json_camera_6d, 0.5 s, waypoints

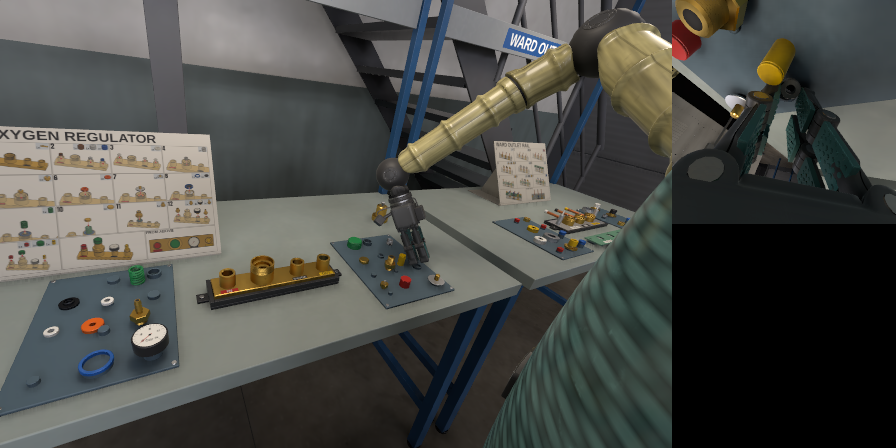R 224 86 830, 32 94 9, 35 -21 91, 18. Camera 1334, 14 -88 -45
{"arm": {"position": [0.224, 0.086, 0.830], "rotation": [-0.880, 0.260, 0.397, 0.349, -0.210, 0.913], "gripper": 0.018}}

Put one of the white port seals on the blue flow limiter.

{"arm": {"position": [0.219, 0.046, 0.804], "rotation": [-0.875, 0.246, 0.416, 0.367, -0.222, 0.903], "gripper": 0.008}}
